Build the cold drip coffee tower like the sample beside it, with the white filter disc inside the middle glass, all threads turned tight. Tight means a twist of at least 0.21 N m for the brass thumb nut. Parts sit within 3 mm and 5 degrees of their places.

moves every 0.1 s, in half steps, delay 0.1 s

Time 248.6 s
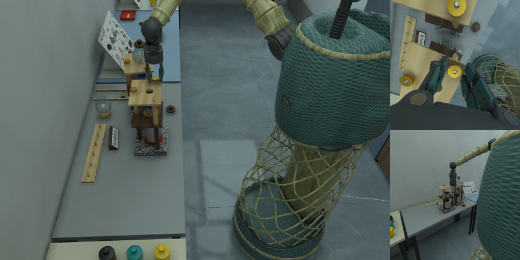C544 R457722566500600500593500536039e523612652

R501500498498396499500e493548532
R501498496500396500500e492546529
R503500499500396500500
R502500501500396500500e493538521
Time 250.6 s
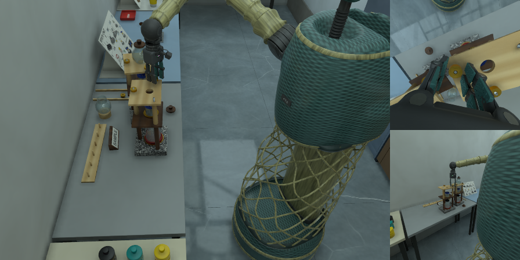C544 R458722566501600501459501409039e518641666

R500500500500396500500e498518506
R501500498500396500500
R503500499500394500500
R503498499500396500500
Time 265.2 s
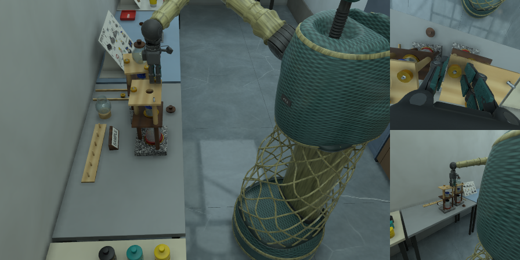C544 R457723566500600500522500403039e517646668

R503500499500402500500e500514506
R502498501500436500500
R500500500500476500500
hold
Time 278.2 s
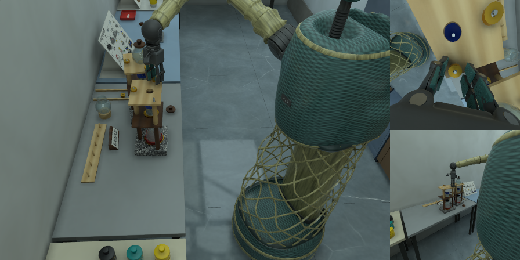C544 R457724566500600499405501532039e518639666

R501498498499398502500
R501500498499398502500e498516506
R503500499500398500500
R502500501502398501500e499512504
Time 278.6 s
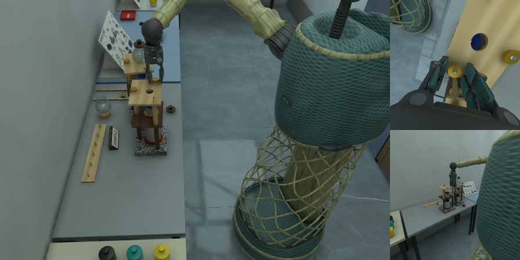C544 R458723566500600499406500466039e518642667

R501498498500398500500
R501498498500396500500e499512504
R501500498500396500500
R501500498500398500500
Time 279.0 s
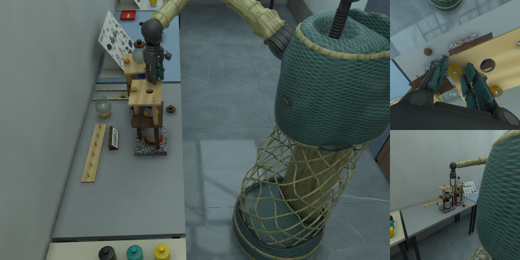C544 R458724566500600500456500410039e517645668

R501498498499398502500e499514504
R502498501499398502500
R502500501500398500500
R501500498500398500500e499506502
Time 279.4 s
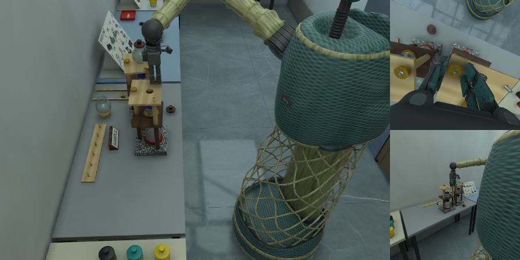C544 R458723566500600499531500405039e517647668

R501500498500404500500
R501498498500440500500
R501498498500478500500
hold
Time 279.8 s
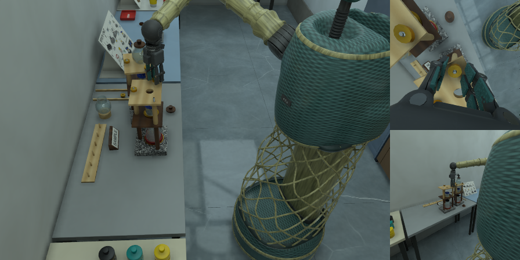C544 R457723566500600499576500436039e517648668

R503500499502500501461
hold
hold
R501498498
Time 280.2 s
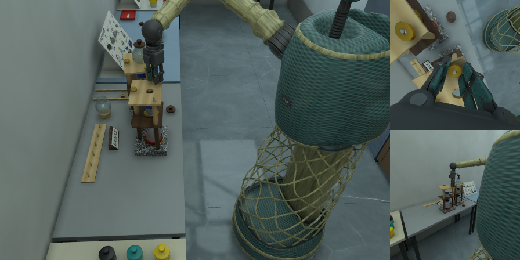C544 R457724566500600500577500436025e517647668

hold
hold
R501498498498542499500e501504503
R501498498498584499500
R501498498500600500500e502494501
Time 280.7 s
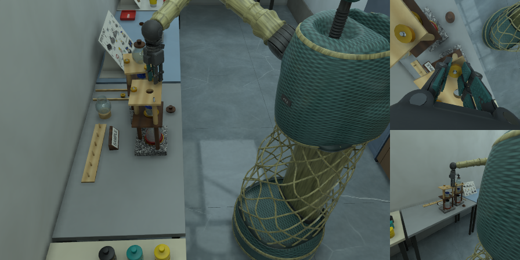C544 R457724566500600500562500421025e517647668

R501498498500600500500
R501498498500600500500
R501498498500600500500e501494498
R501498498500602500500
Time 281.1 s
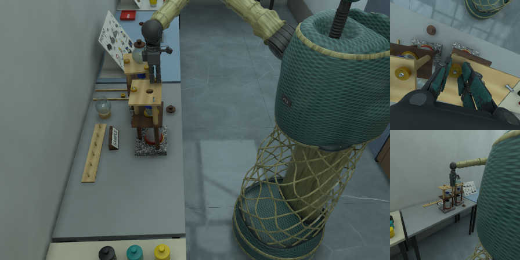C544 R457724566500600500482500402025e518645668

R501498498500602500500
R501498498500600500500e503488499
R501498498500600500500
R501498498500600500500e501492498
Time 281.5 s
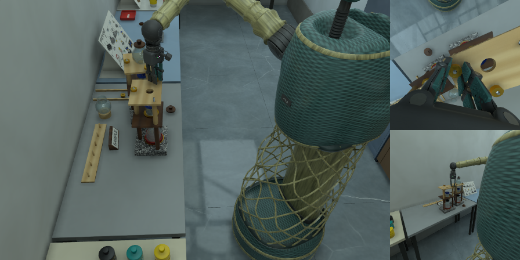C544 R457724566500600500425500434025e518643667

R501498498500600500500
R501498498500600500500e501490496
R501498498500602500500
R501498498500606500500e502486494
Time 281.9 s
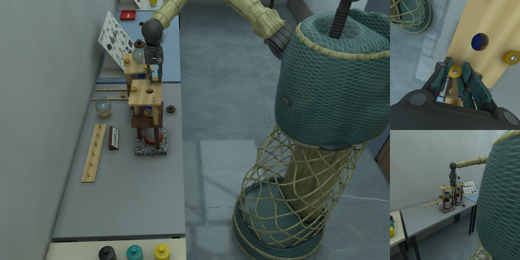C544 R457724566500600500400500503025e518640666

R501498498502606501500
R501498498502604501500e500484494
R501498498500606500500
R501498498499596502500
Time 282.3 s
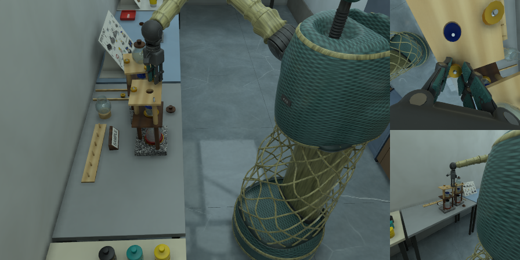C544 R457724566500600500432500573025e518637665

R501498498500574500500e502486494
R501498498500558500500
R501498498500552500500
R501498498500552500500e499492496
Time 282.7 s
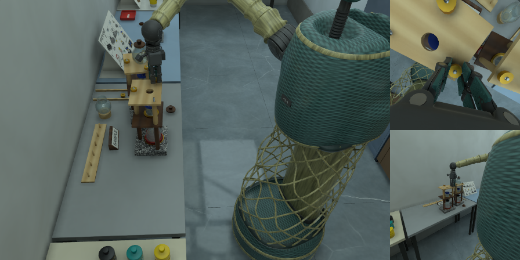C544 R457724566500600500480500598025e519634664

R501498498500552500500
R501498498500550500500
R501498498500550500500e501490496
R501498498500552500500
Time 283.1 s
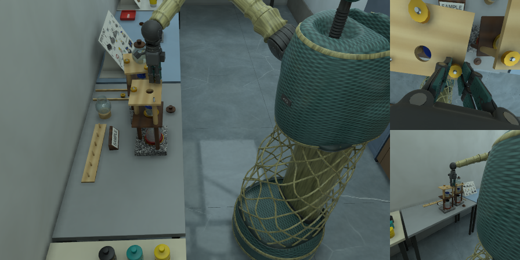C544 R457724566500600500518500598025e519632663

R501498498500552500500
R501498498502546501500e501490496
R501498498502532501500
R501498498500522500500
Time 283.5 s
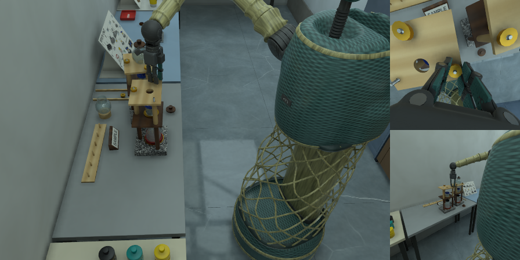C544 R457724566500600501550499586025e519630662

R501498498500518500500
R501498498500518500500
R501498498500494500500
hold
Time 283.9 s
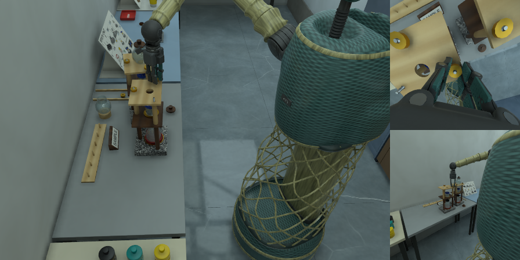C544 R457724566500600500559499581025e519629661

hold
hold
hold
R501498498500516500500
R501498498500532500500e501496498
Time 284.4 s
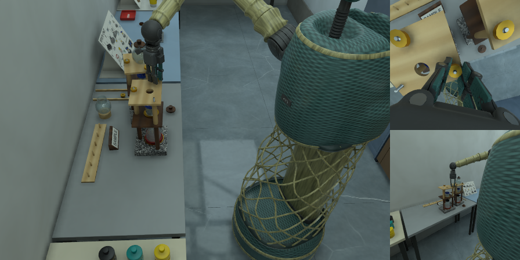C544 R457724566500600500556499583024e519628661

R501500498500526500500
hold
hold
R501500498500502500515
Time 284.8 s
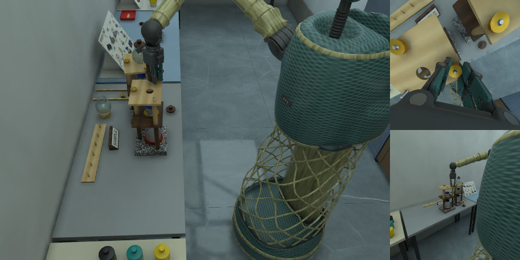C544 R457724566501600500567499575025e519628661

hold
hold
hold
hold
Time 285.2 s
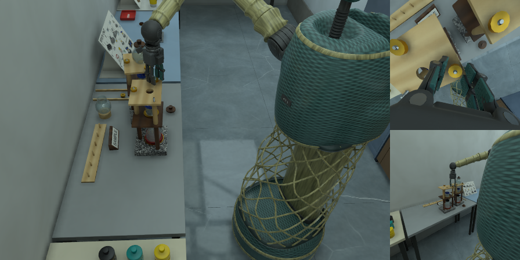C544 R457724566501600500567499574040e519628661

hold
R503470499
R498442499
R484436505e512486502
R464450513500498500507e503494499
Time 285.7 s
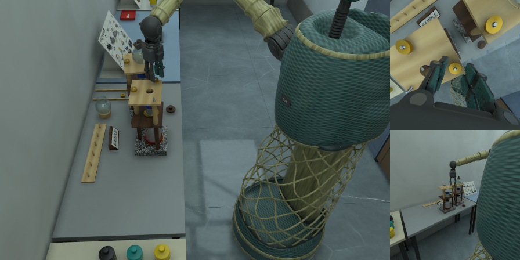C544 R457716566500600500567500574040e522626662

R435470524500486500500e492500493
R411486533500472500500e480506485
R401500536502464501500e471512480
R401508536502462501500e467516478
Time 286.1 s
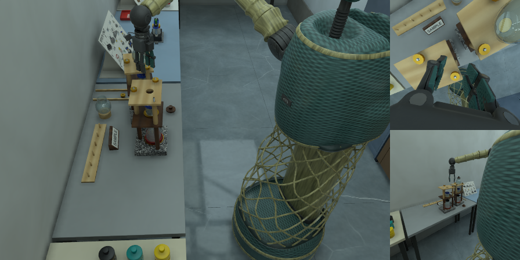C544 R441711572501600500556500583047e518627659

R402514539499458502500
R404520541499456502500
R404524545501454503500
R406526546501452503500e464526475
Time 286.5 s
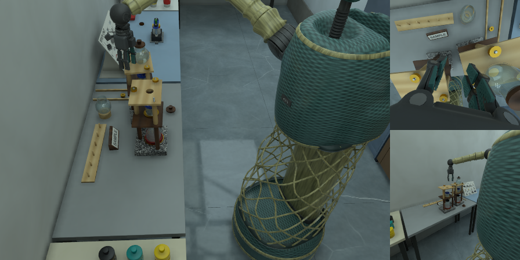C544 R417715582501600500523500597047e510631653

R411528550501450503500e465534480
R417534556499450502500
R424542563499448502500
R433548566501448503500
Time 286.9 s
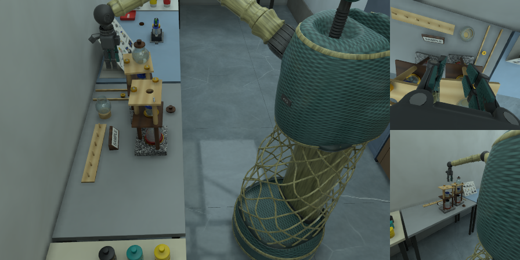C544 R401721593501600500491500600047e503638648

R444558570501448503500e480548497
R456564572499448504500
R473574573499446502500
R489580570501446503500
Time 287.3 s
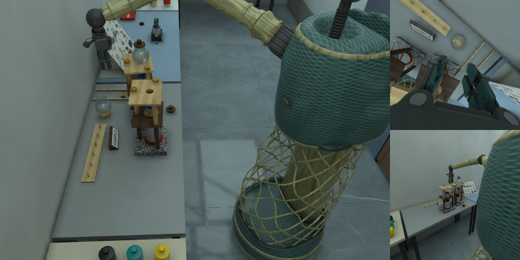C544 R389736610501600500449501586047e499648648

R503584566501448503500
R512586563499448502500
R516586558499450502500e512550532
R519586555501452503500e514550532
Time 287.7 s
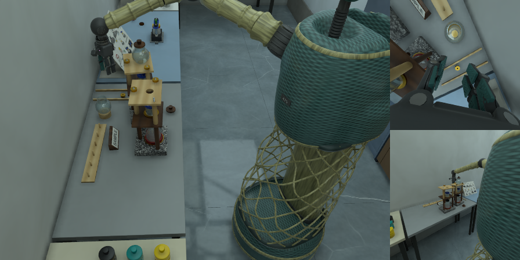C544 R390752623501600499423501563047e500658654

R522588552501452503500
R521590549500452500500
R522592546500456500500
R521592539499458502500
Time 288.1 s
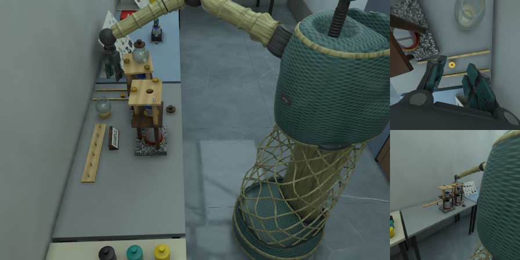C544 R394772635501600499405501532047e502666658

R521596532501460503500e497548503
R517592525502462501500e490550492
R514582515500470500500e486548487
R508562503499478502500
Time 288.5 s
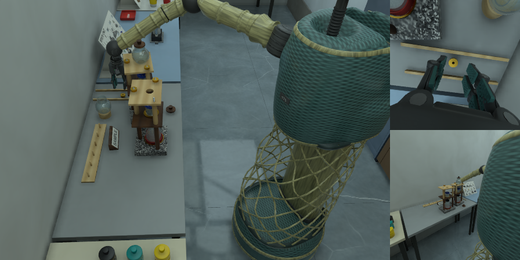C544 R397794642501600499400501503047e501675657

R506532496501488503500
R506506494
hold
hold
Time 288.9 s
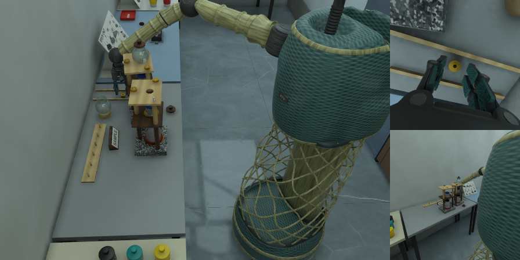C544 R398801643500600499400500495047e500676657

hold
hold
R506496494
R506496494
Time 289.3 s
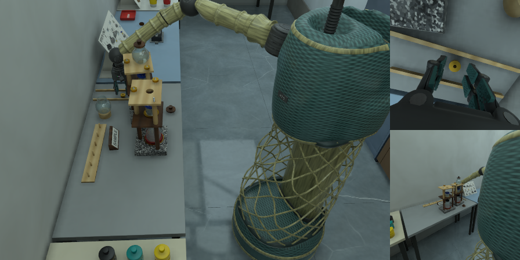C544 R398800643500600499400500496047e500675657

R506496496
hold
hold
R503502499
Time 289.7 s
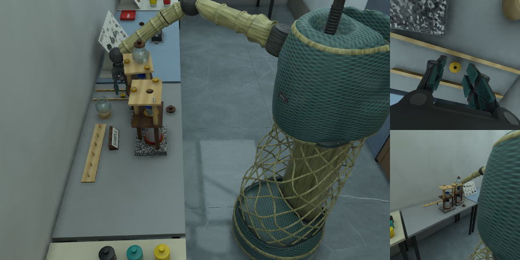C544 R398799642500600500400500496047e501675657

R503504499
R502518501
R501536503501498498500
R501536503
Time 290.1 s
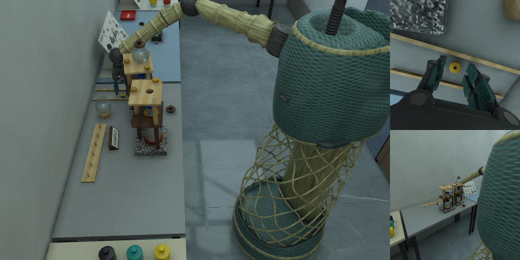C544 R398802642500600500400500495047e499677655

R500524500500500500500
R502510501
hold
hold
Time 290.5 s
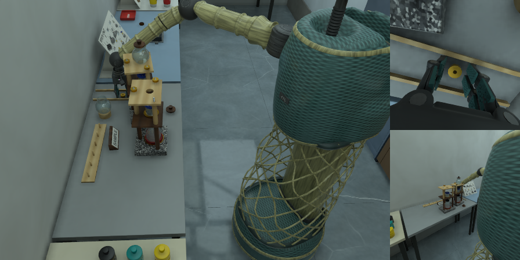C544 R398806643500600500400500495047e498679654

R501500498500500500468
hold
hold
hold
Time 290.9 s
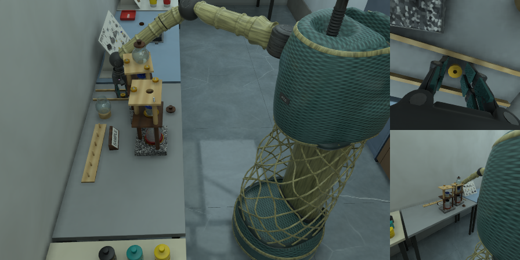C544 R398806643500600500400500495025e497679653

hold
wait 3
R502502501
hold
R502502501
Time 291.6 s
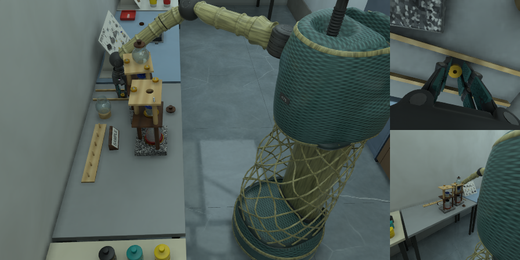C544 R398806643500600500400500495025e497680653

hold
hold
R502488501
R500470500
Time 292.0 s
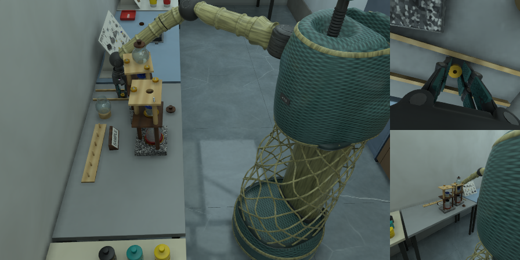C544 R398806643500600500400500495025e498679654

R499442496
R499420489e513476517
R493408477e511474512
R486406459e503472499
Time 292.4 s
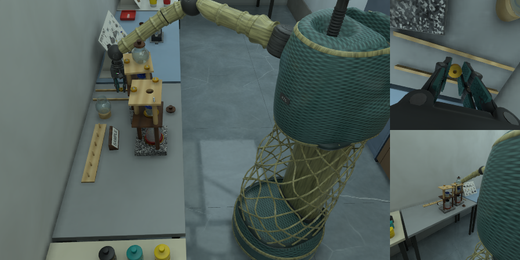C544 R397790641500600499400500495025e501673658

R482410441501496498500e494476487
R480414428501488498500
R479422419502474501500
R482428411502462501500
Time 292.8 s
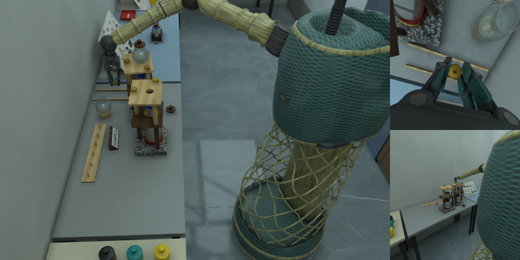C544 R391773628500600500401500485025e499665654

R487434407500454500500
R492436406500450500500
R499438404500446500500e479492469
R506438407500444500500e486494478
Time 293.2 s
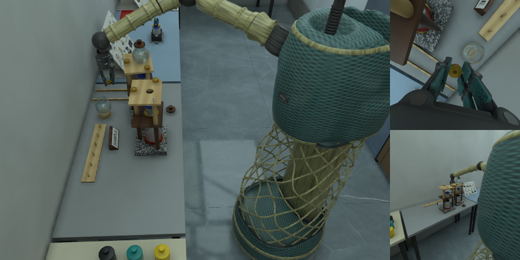C544 R389759608500600500413500450025e496658647

R518440411500442500500e491490484
R524440417500440500500e496492492
R533440422499438497500
R540442427499438497500
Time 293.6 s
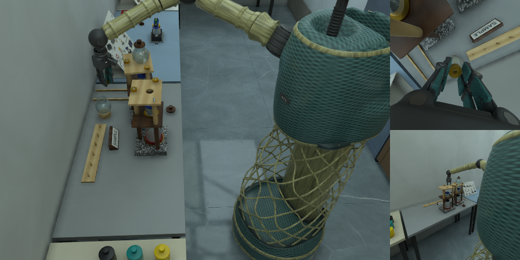C544 R394744588500600501445500417025e495653645

R545444435498438499500
R550440441498438499500
R555438451499438497500e518482517
R560436453499438497500e516484516
